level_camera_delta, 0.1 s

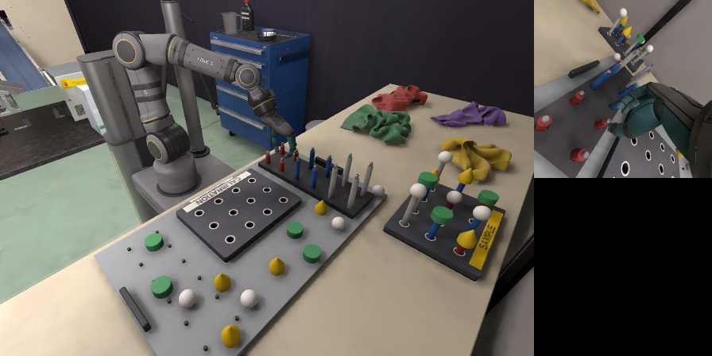R 40 418 666, 0 100 0, 76 0 -65, 27, tips 13 20 105, 20 59 105, 5 59 105. Base. Camera 514, -1 61 79, 100 1 0

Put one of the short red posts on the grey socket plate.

R500508500500500500499i500500500m500500500
